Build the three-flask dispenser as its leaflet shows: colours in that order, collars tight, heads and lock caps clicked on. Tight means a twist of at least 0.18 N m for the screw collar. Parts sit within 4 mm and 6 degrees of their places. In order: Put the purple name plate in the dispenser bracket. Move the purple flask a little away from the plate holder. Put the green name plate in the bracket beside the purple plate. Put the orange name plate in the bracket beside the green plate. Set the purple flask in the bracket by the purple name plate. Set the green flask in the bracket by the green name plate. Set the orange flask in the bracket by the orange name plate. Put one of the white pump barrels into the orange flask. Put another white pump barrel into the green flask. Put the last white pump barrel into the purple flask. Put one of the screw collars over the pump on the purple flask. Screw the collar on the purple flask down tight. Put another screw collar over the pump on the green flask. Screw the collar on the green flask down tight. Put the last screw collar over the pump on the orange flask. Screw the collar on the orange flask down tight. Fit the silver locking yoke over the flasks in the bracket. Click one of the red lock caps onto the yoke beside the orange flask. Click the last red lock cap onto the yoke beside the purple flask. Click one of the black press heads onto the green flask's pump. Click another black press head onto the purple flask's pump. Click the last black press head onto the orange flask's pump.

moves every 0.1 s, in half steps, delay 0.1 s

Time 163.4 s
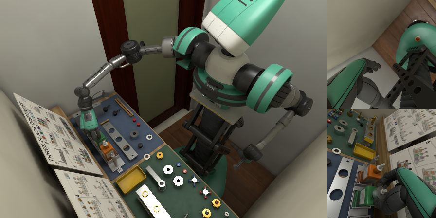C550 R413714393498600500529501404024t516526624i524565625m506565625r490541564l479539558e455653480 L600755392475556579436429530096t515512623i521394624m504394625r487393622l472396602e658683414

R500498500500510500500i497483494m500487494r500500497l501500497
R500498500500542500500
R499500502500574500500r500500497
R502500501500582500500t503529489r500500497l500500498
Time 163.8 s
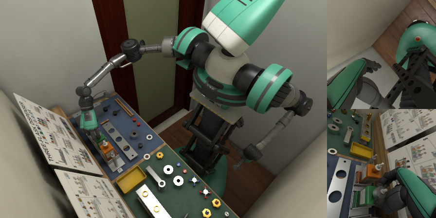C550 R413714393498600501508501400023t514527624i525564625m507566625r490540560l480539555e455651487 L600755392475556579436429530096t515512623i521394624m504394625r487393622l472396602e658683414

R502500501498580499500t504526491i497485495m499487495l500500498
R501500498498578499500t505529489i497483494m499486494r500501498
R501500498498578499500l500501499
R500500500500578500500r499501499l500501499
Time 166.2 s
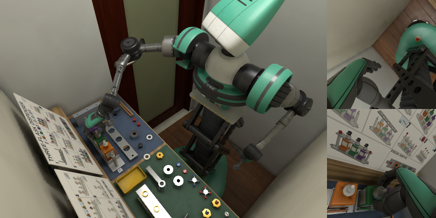C550 R413714393498600501414499448036t515521624i524572625m506572625r490540563l479539557e455650488 L600755392475556579436429530096t515512623i521394624m504394625r487393622l472396602e658683414

R497498501500410500500r500500502e506482530
R497498501498416499500l500500502
R496496499498422499500r500500502
R496500499500424500500
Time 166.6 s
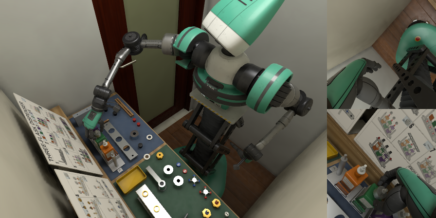C550 R413714393498600501455500411036t515522624i524572625m506572625r490540565l478539559e456648491 L600755392475556579436429530096t515512623i521394624m504394625r487393622l472396602e658683414

R498498499500422500500
R500498500498420499500
R500498500498430499500
R501500498500450500500
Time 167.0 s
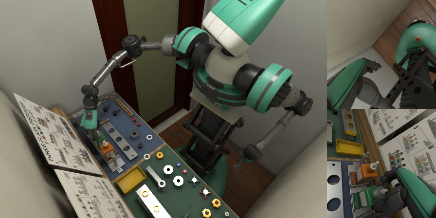C550 R413714393498600500515500401036t515522624i524572625m506572625r490540566l478539560e455652484 L600755392475556579436429530096t515512623i521394624m504394625r487393622l472396602e658683414

R501500498499472502500
R500498500500488500500
hold
hold
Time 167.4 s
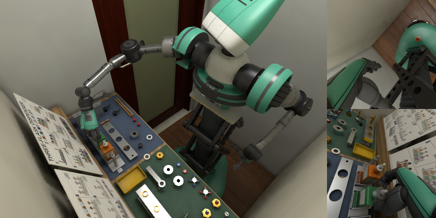C550 R413714393498600500528500404036t515522624i524572625m506572625r490540566l478539560e455653481 L600755392475556579436429530096t515512623i521394624m504394625r487393622l472396602e658683414

hold
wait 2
R497500501
hold
R500500500
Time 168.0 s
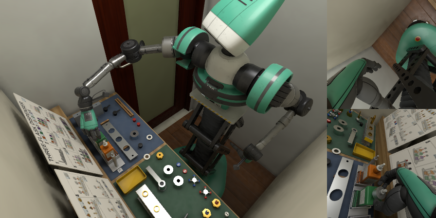C550 R413714393498600500528501404036t515522624i524572625m506572625r490540566l478539560e455653480 L600755392475556579436429530096t515512623i521394624m504394625r487393622l472396602e658683414

hold
hold
R500500500500502500500
Rt500502500i500497500m500498500
R499502502500504500500t500504500i500495500m500496500
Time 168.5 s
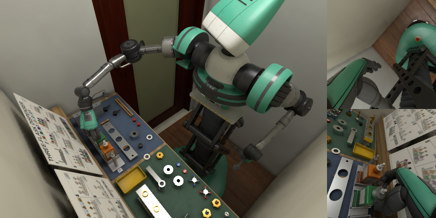C550 R413714393498600500527501404035t515522624i524572625m506571625r490540566l478539560e455653481 L600755392475556579436429530096t515512623i521394624m504394625r487393622l472396602e658683414

Ri500495500m500496500
R498500499499504502500t500504500i500495500m500496500
Rt500503500i500495500m500496500
R500498500500504500500t500499500i500500499m500496500
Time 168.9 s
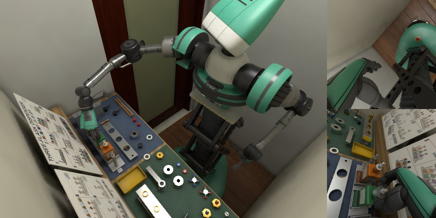C550 R413714393498600500525500403027t515525624i524567626m506567625r490540566l478539560e455653481 L600755392475556579436429530096t515512623i521394624m504394625r487393622l472396602e658683414

R500500500500506500500t499500500i500498500m500501500
R500500500500518500500t501515497i499492498m500495498r500500499l501500499e498488512
R502500501500532500500t503529491i498486496m500490495r500500497l501500497
R501500503500554500500m499488495
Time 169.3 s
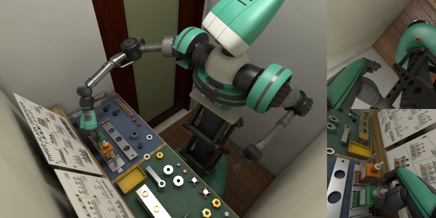C550 R413714393498600500512501401024t514527624i524565625m506566625r490540565l479539559e455651485 L600755392475556579436429530096t515512623i521394624m504394625r487393622l472396602e658683414

R502498501498570499500t504527491i498485495m499487495r500500497
R500498500498576499500t504526491r500500497l500500498
R500500500498576499500t504529489i497483494m500486494l500500498
R501500498498576499500t505535485i496481493m500483493r500500497l500500498
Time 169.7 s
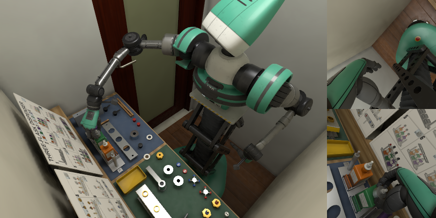C550 R413714394498600500460499408023t514527624i524565625m506565625r491540561l479540556e456648491 L600755392475556579436429530096t515512623i521394624m504394625r487393622l472396602e658683414

R503500499498580499500t505536485i496480493r500500497l501501498
R500500500500584500500l500501498
R500498500500576500500t506535485r500501497l500501498
R500500500500566500500
